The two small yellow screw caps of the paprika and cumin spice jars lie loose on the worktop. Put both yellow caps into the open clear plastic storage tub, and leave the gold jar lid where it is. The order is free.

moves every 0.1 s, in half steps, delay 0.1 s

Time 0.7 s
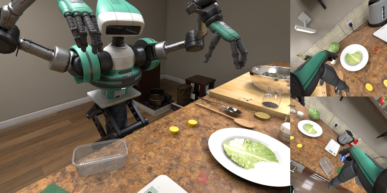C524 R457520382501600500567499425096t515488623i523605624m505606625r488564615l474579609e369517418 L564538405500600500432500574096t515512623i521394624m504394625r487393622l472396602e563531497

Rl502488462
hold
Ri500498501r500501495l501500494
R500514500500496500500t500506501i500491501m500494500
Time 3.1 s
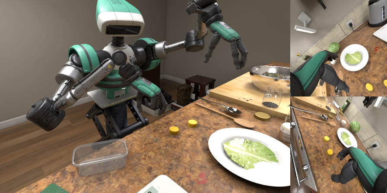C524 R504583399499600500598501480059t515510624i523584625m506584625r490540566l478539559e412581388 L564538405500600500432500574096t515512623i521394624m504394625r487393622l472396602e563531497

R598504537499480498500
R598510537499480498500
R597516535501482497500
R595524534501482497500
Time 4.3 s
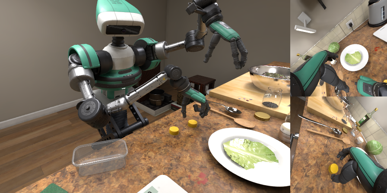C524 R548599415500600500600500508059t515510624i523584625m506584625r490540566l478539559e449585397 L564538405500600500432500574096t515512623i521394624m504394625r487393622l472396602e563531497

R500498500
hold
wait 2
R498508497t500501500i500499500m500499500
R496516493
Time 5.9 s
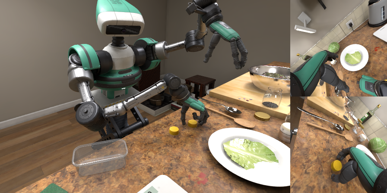C524 R547606413500600500600500508058t515510624i523583625m506583625r490540566l478539559e447588397 L564538405500600500432500574096t515512623i521394624m504394625r487393622l472396602e563531497

R500498500
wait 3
Rt500506500i500494500m500494500
Rt500511500i500489500m500489500
Rt500512500i500488500m500488500
Rt500511500i500490500m500489500
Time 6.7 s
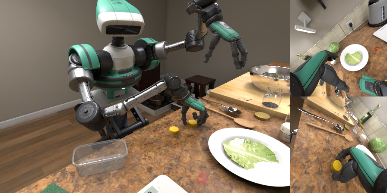C524 R548606413500600500600500508043t515517624i523575625m506576626r490540566l478539559e447588397 L564538405500600500432500574096t515512623i521394624m504394625r487393622l472396602e563531497

Rt500503500i500495500m500495500
Rt500499500i500499500m500499500
Rt500505498i500498499m500499498r500500499l501500499
Rt501509498m500498498r500500497l501500497
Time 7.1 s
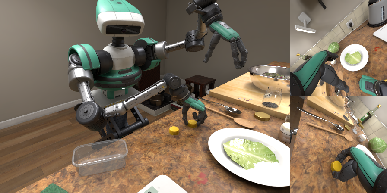C524 R548606413500600500600500509035t515520625i524570626m506570626r490540566l478539559e447588397 L564538405500600500432500574096t515512623i521394624m504394625r487393622l472396602e563531497

R498490501
R497474499t501508499i499495499m500495499r500500497
R483460491498500501500r500500497l501501498
R463452479l501501498
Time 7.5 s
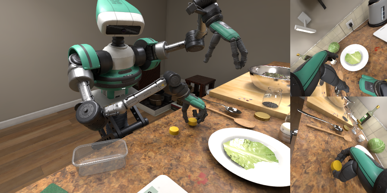C524 R547603413500600500600500508033t515523624i524570625m506570625r490540563l479539556e447587397 L564538405500600500432500574096t515512623i521394624m504394625r487393622l472396602e563531497

R441456464497500504500r500500497l501501498
R423466452r500500497l500500498
R412476446499500503500e423490472
R407484444497500504500r500501497l500500498
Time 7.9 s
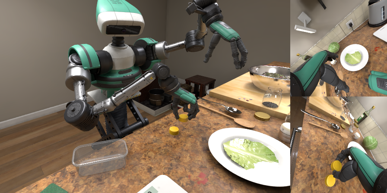C524 R533594405499600498600501508033t515522624i523570625m506570625r490540559l479540554e439584392 L564538405500600500432500574096t515512623i521394624m504394625r487393622l472396602e563531497

R407488444
R407488444499498503500
R407488444498498505500t500508499r500501499l500501499
R409488443
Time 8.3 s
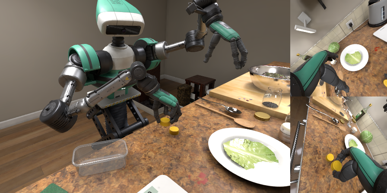C524 R513591393498600496600503509033t515522624i523570625m506570625r490541557l479540552e420583389 L564538405500600500432500574096t515512623i521394624m504394625r487393622l472396602e563532497

R409488443499500503500
R407488444497500504500r499501499l500501499
R407490444
R409490443
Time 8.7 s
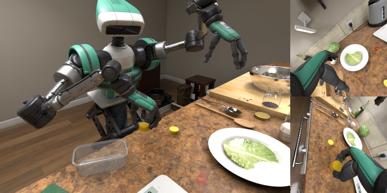C524 R493589381495600494599505509033t515522624i523570625m506570625r490542556l478542551e401578390 L564538405500600500432500574096t515512623i521394624m504394625r487393622l472396602e563532497

R409492443499500503500
R407496444497500504500
R411498447497500504500
R417500450e432426534
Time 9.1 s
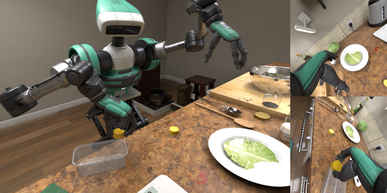C524 R473587369494600493599507509033t515522624i523570625m506569625r490542556l478542551e383570395 L564538405500600500432500574096t515512623i521394624m504394625r487393622l472396602e563532497

R428502458499500503500e442414535
R443502468498500505500e458412531
R460502477e475422525
R475502484499502503500e486452517
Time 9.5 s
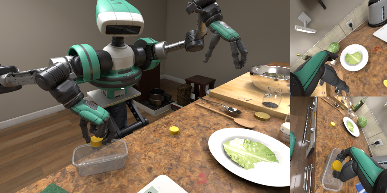C524 R459587360492599491599509509033t515522624i523570625m506569625r490542556l478542551e370552402 L564538405500600500432500574096t515512623i521394624m504394625r487393622l472396602e563531497

R485500490498502501500e491474512
hold
hold
hold
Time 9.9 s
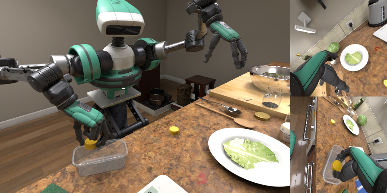C524 R456587358491599490599510508033t515522624i523570625m506569625r490542556l478542551e368545405 L564538405500600500432500574096t515512623i521394624m504394625r487393622l472396602e563532496

hold
Rm500497499r500501500
hold
R501500502
hold
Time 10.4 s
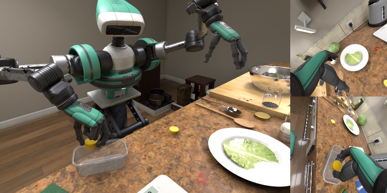C524 R456587358491599490599510508033t515522624i523570625m506569625r490543556l478542551e368545405 L564538405500600500432500574096t515512623i521394624m504394625r487393622l472396602e563532496

hold
hold
R502514499
R501530497
